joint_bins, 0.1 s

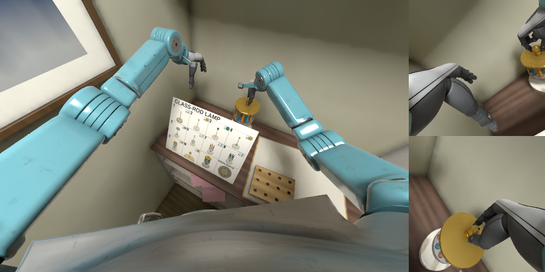R joints 44 26 -26 82 16 -81 37, 600 -303 248, 0 0 -100, 95 -32 0, 8, tips 11 30 124, 16 62 126, 7 45 62. L joints 76 -7 -48 40 47 -57 0, 656 -57 356, 10 -11 -99, -80 58 -15, 96, tips 15 12 123, 21 -106 124, 4 -106 125. Torso joints 456. Base. Camera 100 -10 702, 57 -8 -82, -14 -99 0

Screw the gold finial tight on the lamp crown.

128 128 128 128 128 128 128 0 128 129 127 128 128 128 128 128 128 128 128 128 128 128 128 128 255 128 128 128 128 128 128 128 128 128 128 128 128 128
